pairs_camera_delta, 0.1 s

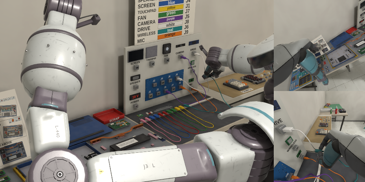R 397 -74 2177, -35 59 72, 82 -17 54, 0, tips 24 44 133, 27 72 135, 9 55 79. L -247 -41 1167, -1 93 37, 63 30 -72, 119, tips 21 14 152, 30 -130 154, 6 -130 154. Base. Camera 887, 1 -93 -38

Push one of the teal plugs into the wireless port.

R: position x=-23 y=-10 z=+28 rotation rx=+0.7 ry=+0.9 rz=+0.5 thumb thumb_x=+2 thumb_y=+10 thumb_z=-5 index index_x=+2 index_y=-10 index_z=-5 middle middle_x=+0 middle_y=+0 middle_z=+0 | L: position x=+0 y=+0 z=+0 rotation rx=+0.1 ry=+0.0 rz=+0.0
